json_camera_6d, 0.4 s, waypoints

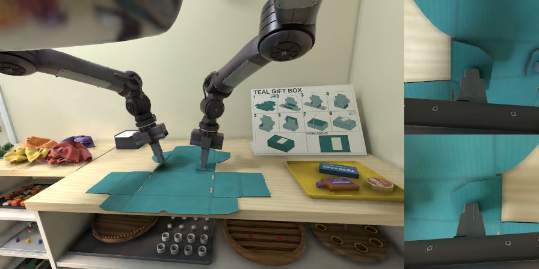R 4 107 691, -14 94 30, 98 17 -8, 0. L -154 88 705, 32 92 23, 94 -28 -20, 0. Base. Camera 304, -5 -96 -26
{"right": {"position": [0.004, 0.107, 0.691], "rotation": [0.122, -0.283, 0.951, 0.983, 0.166, -0.077], "gripper": 0.000}, "left": {"position": [-0.154, 0.088, 0.705], "rotation": [0.122, -0.278, 0.953, 0.940, -0.276, -0.201], "gripper": 0.000}, "base": [0.000, 0.000, 0.000]}

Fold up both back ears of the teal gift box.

{"right": {"position": [0.005, 0.113, 0.691], "rotation": [0.123, -0.283, 0.951, 0.983, 0.168, -0.078], "gripper": 0.000}, "left": {"position": [-0.139, 0.112, 0.711], "rotation": [0.124, -0.283, 0.951, 0.961, -0.206, -0.187], "gripper": 0.000}, "base": [0.000, 0.000, 0.001]}
